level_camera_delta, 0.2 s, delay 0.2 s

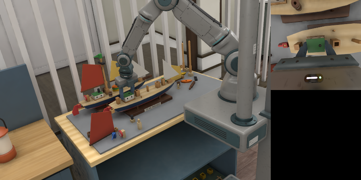R -123 594 1232, -11 98 18, 84 0 55, 53. Base. Camera 703, -6 42 91, 99 13 0

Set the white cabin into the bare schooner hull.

R500504500500500500490
